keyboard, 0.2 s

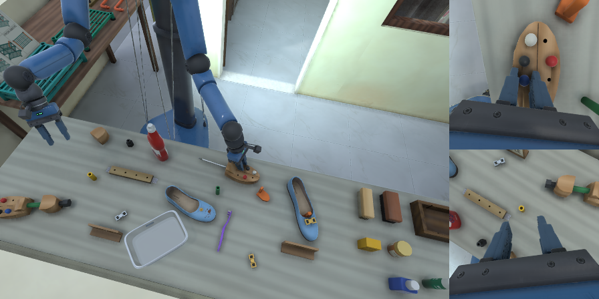R -569 746 467, 22 87 -45, -89 0 -45, 45. L 121 930 468, 27 95 -15, -49 0 -87, 22. Base. Camera 980, 4 86 51, 100 -5 0

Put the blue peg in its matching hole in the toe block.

L> a1 r10 z9
